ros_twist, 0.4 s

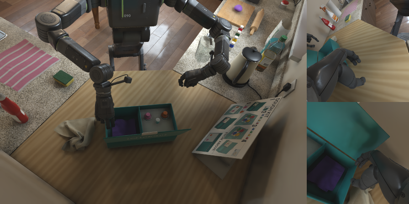R 633 -201 169, 0 0 -100, 100 -5 0, 41, tips 15 19 125, 24 75 125, 7 75 125, -10 40 66, -21 39 59. L 460 239 123, 0 0 -100, 26 97 0, 46, tips 15 -16 124, 24 -77 125, 6 -77 125, -10 -40 66, -21 -39 60. Base. Camera 1045 -199 988, -49 22 -85, 22 97 12

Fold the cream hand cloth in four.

right_twist: {linear: {x: -0.031, y: -0.118, z: -0.001}, angular: {x: 0.00, y: 0.00, z: 0.41}}
right_gripper: {position: 0.041}
right_thumb: {thumb_x: 0.000, thumb_y: 0.000, thumb_z: 0.000}
right_index: {index_x: 0.000, index_y: 0.000, index_z: 0.000}
right_middle: {middle_x: 0.000, middle_y: 0.000, middle_z: 0.000}
right_ring: {ring_x: 0.000, ring_y: 0.000, ring_z: 0.000}
right_little: {little_x: 0.000, little_y: 0.000, little_z: 0.000}
left_twist: {linear: {x: 0.000, y: -0.001, z: 0.000}, angular: {x: 0.00, y: 0.00, z: 0.00}}
left_gripper: {position: 0.046}
left_thumb: {thumb_x: 0.000, thumb_y: 0.000, thumb_z: 0.000}
left_index: {index_x: 0.000, index_y: 0.000, index_z: 0.000}
left_middle: {middle_x: 0.000, middle_y: 0.000, middle_z: 0.000}
left_ring: {ring_x: 0.000, ring_y: 0.000, ring_z: 0.000}
left_little: {little_x: 0.000, little_y: 0.000, little_z: 0.000}
cmd_vel: {linear: {x: 0.000, y: 0.000}, angular: {z: 0.000}}
